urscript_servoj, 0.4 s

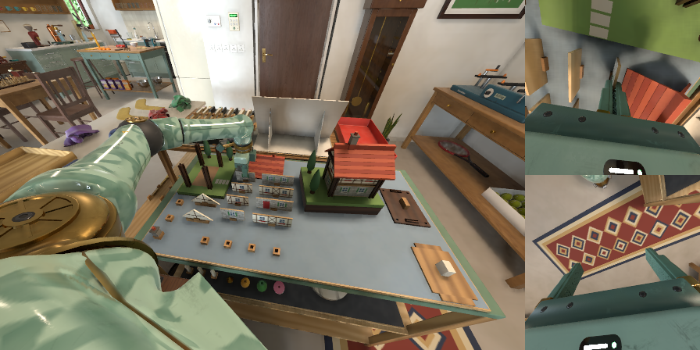R joints 50 133 -51 131 -91 84 -128, 230 -489 244, 1 -1 -100, 95 33 0, 110. L joints 82 62 -87 77 112 -92 -16, 517 453 58, 1 1 -100, 86 51 1, 3. Torso joints 317. Base. Head 39 42. Camera 139 53 540, 58 47 -67, 63 -77 0
servoj([0.8762, 2.3215, -0.8841, 2.2873, -1.5810, 1.4644, -2.2349]) # right
rq_move(0) # right
servoj([1.4335, 1.0737, -1.5213, 1.3486, 1.9566, -1.6099, -0.2786]) # left
rq_move(248) # left
set_torso([0.317])
set_base([0.000, 0.000, 0.0000])
set_head([0.6862, 0.7321])

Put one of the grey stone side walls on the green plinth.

servoj([1.4499, 1.0823, -1.5180, 1.3605, 1.9707, -1.6349, -0.2659]) # left
rq_move(255) # left
